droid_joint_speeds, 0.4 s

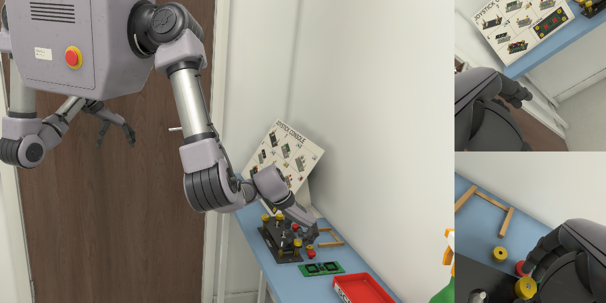R joints -27 27 99 -14 -61 86, 285 -506 863, 1 1 -100, 43 -90 0, 30, tips 15 24 124, 23 70 125, 5 69 125, -11 40 66, -27 38 60. L joints -17 -2 139 25 -94 -39, 319 190 1018, 0 0 -100, -70 72 0, 96, tips 15 12 123, 26 -105 124, 5 -106 125, -16 -106 122, -40 -102 103. Torso joints 615. Base. Camera -721 -684 1484, 87 37 -34, 41 -91 6

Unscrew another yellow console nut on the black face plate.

[0.64, -0.25, -0.37, 0.06, -1.27, 1.19, 0.68, 0.000, 0.000, 0.000, 0.000, 0.000, 0.000, 0.000, 0.000, 0.000, 0.000, 0.000, 0.000, 0.000, 0.000, 0.000, -0.01, 0.00, 0.00, 0.00, 0.00, 0.00, 0.00, 0.000, 0.000, 0.000, 0.000, 0.000, 0.000, 0.000, 0.000, 0.000, 0.000, 0.000, 0.000, 0.000, 0.000, 0.000, 0.000, 0.000, 0.000, 0.000]
